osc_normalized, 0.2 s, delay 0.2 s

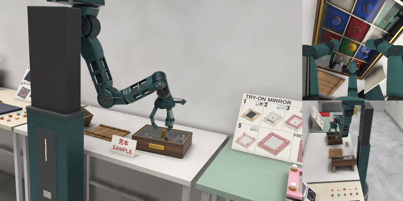R 222 -361 109, 1 -3 -100, -100 -3 -1, 58, tips 0 -38 152, 32 19 152, -32 18 153. Base. Camera -971 -890 538, 87 44 -23, 46 -88 6

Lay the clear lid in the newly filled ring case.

[0.002, 0.001, 0.138, 0.016, -0.005, -0.215, 0.18, 0.000, 0.000, 0.000, 0.000, 0.000, 0.000, 0.000, 0.000, 0.000, 0.000, 0.000, 0.000]
